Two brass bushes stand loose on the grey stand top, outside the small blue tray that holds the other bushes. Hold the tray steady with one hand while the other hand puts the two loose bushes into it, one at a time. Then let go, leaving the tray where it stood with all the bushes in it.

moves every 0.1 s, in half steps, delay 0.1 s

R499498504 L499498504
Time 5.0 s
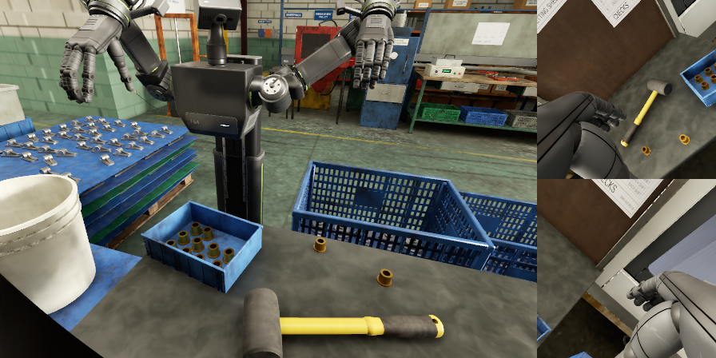C528 R434527372500600500470500405081t513490603i518589604m503590605r489590602l476588586e398489458 L549523393500600500530500596080t513510603i518411604m503410605r489410602l476412586e573504484

hold
Li501500500r500509501l500502501
Lm501500500r500536496l502520506
Li502500500m502500500r502553473l505545497
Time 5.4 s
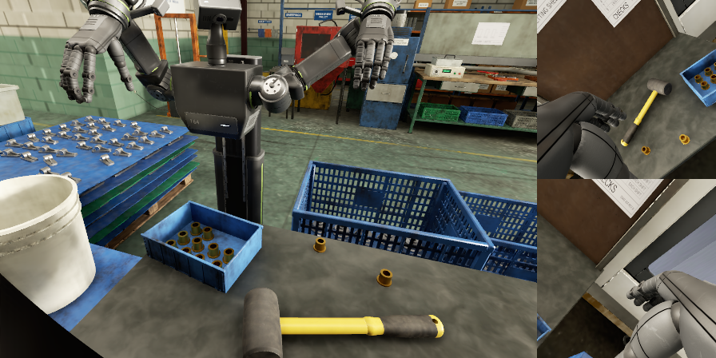C528 R434527372500600500470500405081t513490603i518589604m503590605r489590602l476588586e398489458 L549523393500600500530500596080t513510603i518411604m503410605r490412602l476413586e573504484

Lr502543457l506551473
Lr502519463l503531461
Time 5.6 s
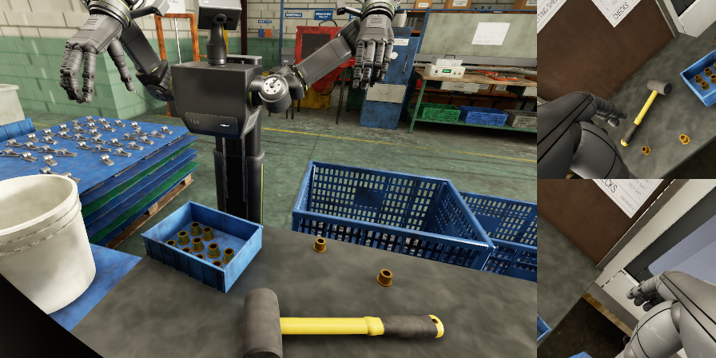C528 R434527372500600500470500405081t513490603i518589604m503590605r489590602l476588586e398489458 L549523393500600500530500596080t513510603i519411604m504410605r489448596l478435591e573504484

Ll502510471
Ll500500487
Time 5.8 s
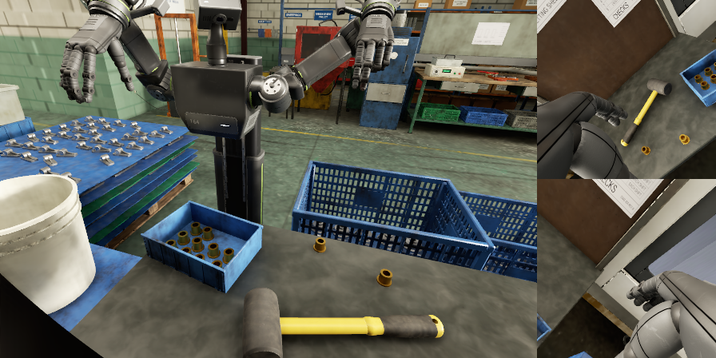C528 R434527372500600500470500405081t513490603i518589604m503590605r489590602l476588586e398489458 L549523393500600500530500596080t513510603i520411604m505410605r491467564l482468564e573504484

Li500501500r500500496l501500495
R500510500t500506501i500494501m500494500r500494500l500496502 L500512494500502500500t500494501i500509501m500506500
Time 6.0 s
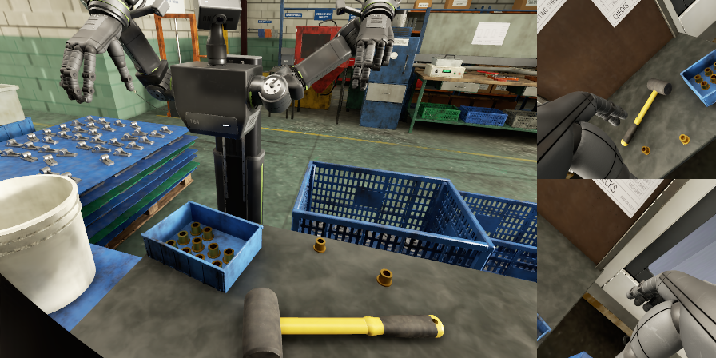C528 R434527372500600500470500405081t513490603i518589604m503590605r489590602l476588586e398489458 L549523393500600500530500596080t513511603i520411604m505410605r491467559l482468553e573504484

R504526495499500497500t500511501i500489501m500488500r500488500l500491504 L504534478500504500500t500489501i500514501m500512500
R509550488498502495500t500511501i500487501m500488500r500488500 L512562457501506498500t500488501i500514500m500512500
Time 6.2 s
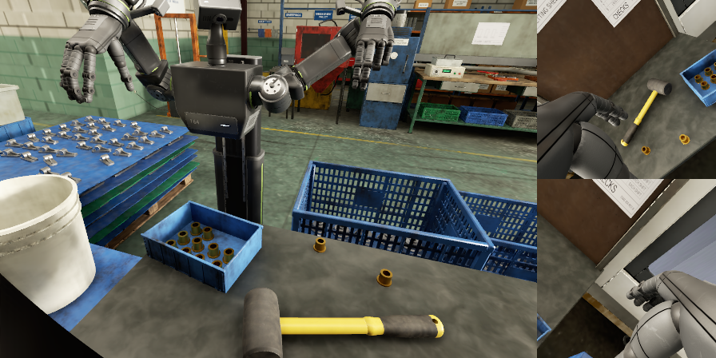C528 R434527372500600500470500405081t513491604i518587605m503588605r489588602l476587586e398489458 L550523393500600500530500595080t513509604i520414605m505412605r491467557l482468551e573504483

R513572482t500512500i500489500m500488500r500489500l500495503 L517586438503508499500t500488500i500511500m500512500
R515590476498502493500t500511500i500489500m500488500r500488500l501493502e494534466 L521604427503510497500t500490500i500505500m500507500e521532433
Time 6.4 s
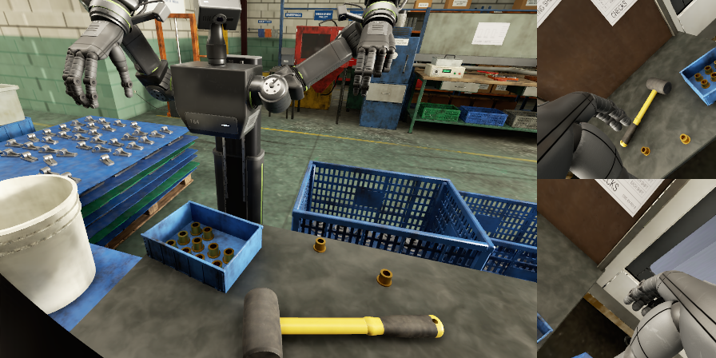C528 R435530371501600500470500405067t513499605i518578606m503579605r490579602l476580589e398490457 L550527391500600500531500595065t513501605i520425605m505421605r491467556l482467550e574505481

R516600474496502492500t500512500i500490500m500488500r500488500l501489502e490544458 L521612420503512499500t500494500i500503500m500505500e521538427
R516602474497504490500t500502500i500500499m500499500r500494500e484556451 L521614420503512499500m500501500
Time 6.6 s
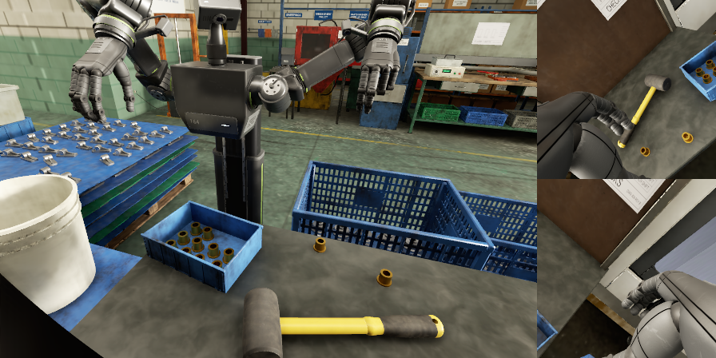C528 R436537369502600499469500405053t513506605i518571606m503572605r490572602l477577591e398492454 L552535385500600502534498594053t513494605i520430605m505427605r491467556l482468550e576508476

R517602477497504490500t501515498i500494499m500497499r500495500l500492500e492556454 L521616420503512499500t500488499i500507500m500506499r500500498l500500499
R519602477497504490500t500501500i500497500m500497500l500498500e494560453 L521616420501512496500t500499500i500501500m500503500r500500499l500499500
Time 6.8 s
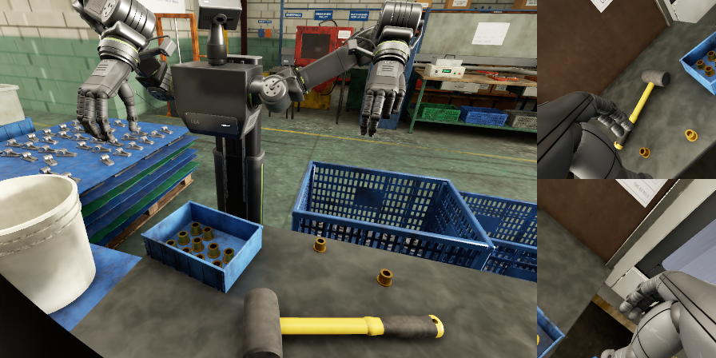C528 R438545367504600499469500405043t513511605i518567605m503567605r490566602l477570592e397496451 L554544378501600503537497593050t513492605i520431605m505428605r491467556l482468550e578511470

R520604475496502492500t500503500i500495500m500495500l500497500e498564454 L521616420501512496500t500491499i500504500m500505499r500499499l500500499
R520604475496502492500t500508499i500495500e502564456 L522616419501512496500t500505500i500497500m500499500l500500501
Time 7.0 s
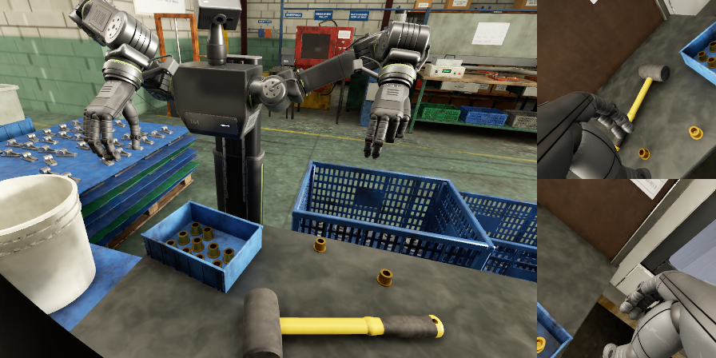C528 R439553364507600498468500405035t513517604i518564605m503566605r490564602l477566592e396500447 L556553372501600504540496592040t513486604i520434605m505432605r492467555l482467550e579515464

R518604475496502492500t502527492i500487497m500494498e505566457 L522616419503512497500t500504500
R518604475496504492500t500507499i500496500m500497500e505574457 L524616419503512499500m500498501r500500501
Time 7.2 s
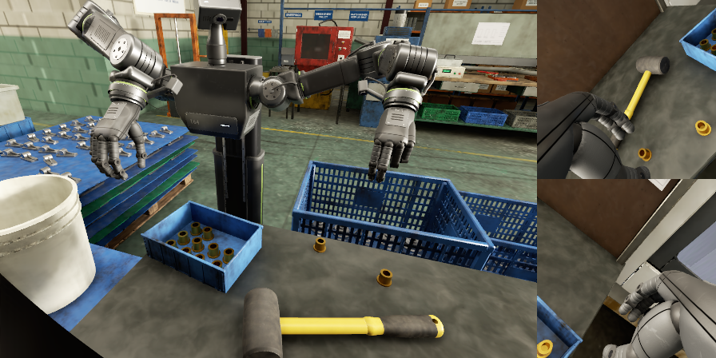C528 R441562362509600497467500406033t513517604i518562605m503563605r490563602l477565592e396505444 L557562365502600505543495590039t513485604i520434605m505433605r492466555l482467550e580520457

R518602475496504492500t499490502i500504501m500501501e502586456 L525614422503510499500
R517596477496502492500e496594460 L525612426501510498500
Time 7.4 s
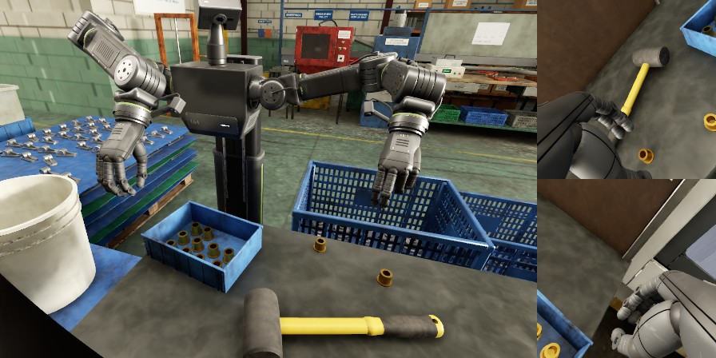C528 R443570360511599497466500406012t514533601i518555604m503560604r490563602l477565592e397510440 L559571358503600506547493588046t513489604i520431605m505431605r492466555l482467550e579527449

R517590478496502492500m500502500e497598463 L524610426501510498500
R513578483496502492500e496590471 L519598432499510497500
